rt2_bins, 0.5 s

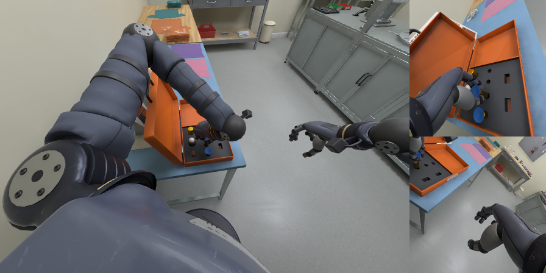R 503 -116 143, 0 1 -100, 71 70 0, 52, tips 15 13 124, 24 81 125, 6 80 126, -10 40 66, -22 39 59. L 396 202 75, -1 5 -100, -31 -95 -5, 11, tips 15 -34 124, 24 -58 125, 6 -60 124, -10 -43 56, -22 -41 51. Base. Head 32 54. Camera 112 38 553, 50 30 -81, 52 -85 0

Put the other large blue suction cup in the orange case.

0 128 128 128 128 128 128 116 128 128 128 128 128 128 128 128 128 128 128 128 128 128 128 128 128 124 128 128 128 255 128 128 128 128 128 128 128 128 128 128 128 128 128 128 128 128 128 128 128 128
